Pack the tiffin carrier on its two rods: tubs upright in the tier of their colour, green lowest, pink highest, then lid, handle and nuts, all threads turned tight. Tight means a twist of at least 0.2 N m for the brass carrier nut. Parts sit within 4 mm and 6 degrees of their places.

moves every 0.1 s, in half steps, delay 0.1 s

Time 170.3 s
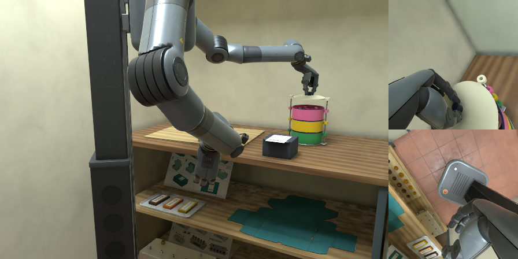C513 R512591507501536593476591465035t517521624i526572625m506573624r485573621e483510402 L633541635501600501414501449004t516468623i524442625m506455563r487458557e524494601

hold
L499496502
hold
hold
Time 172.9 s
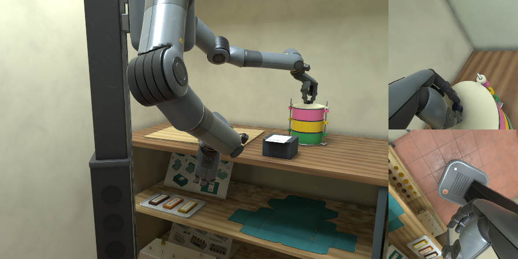C513 R512591507501536593476591465035t517521624i526572625m506573624r485573621e483510402 L633551635501600499414500449008t516471623i525439625m506455563r487458557e525495598

Lt500502500i500498500
Lt501506500i501493500m500500502r500500502
L500500500t501504500m500501506r500501505
Lt501502500m500502507r500502506
Lm500501507r500501506
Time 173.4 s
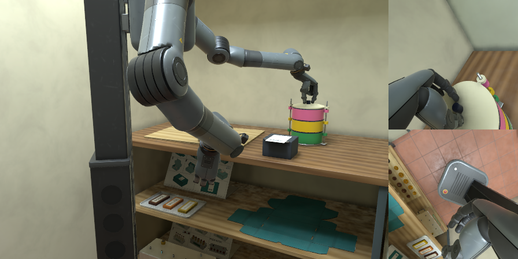C513 R512591507501536593476591465035t517521624i526572625m506573624r485573621e483510402 L633551635501600499414500449014t517475623i525433625m506456568r487459561e525495598

L500496500m500500506r500500505
L500480500
L500462500r500500502
L500456500e493492517
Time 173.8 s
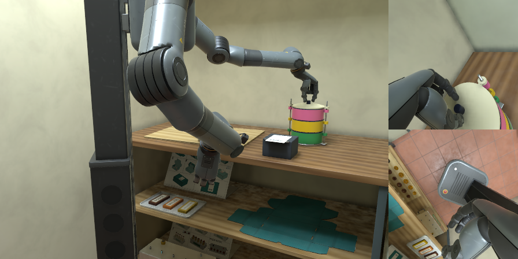C513 R512591507501536593476591465035t517521624i526572625m506573624r485573621e483510402 L633547635501600500414500449014t517475623i525432625m506456574r487459566e525495599

L501460498e494490515
L501476498
hold
L500500500
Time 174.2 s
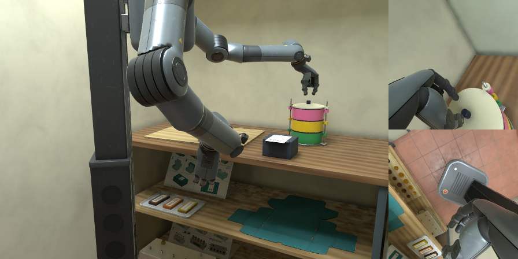C513 R512591507501536593476591465035t517521624i526572625m506573624r485573621e483510401 L633542635501600499414500449014t517475623i525432625m506456574r487460566e524493601

hold
hold
Lt500504501i500495501m500500505r500500501
Lt500515502i502482502m500497521r500502513
Lt500528500i503473500m500476541r500489539
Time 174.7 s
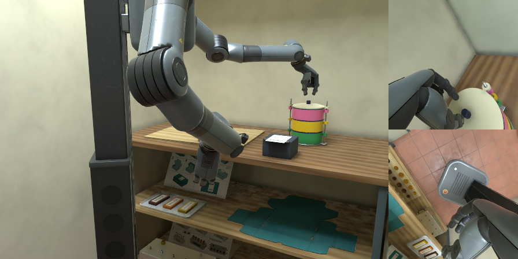C513 R512591507501536593476591465035t517521624i526572625m506573624r485573621e483510401 L633542635501600499414500449022t517480625i526426627m506457582r487461570e524493601

Lt500531498i503469497m500445543r497453552
Lt500524496i502479496m500447527r495436539
Lt500513497i501489497m500462508r496453516
Lm500482500r498478500
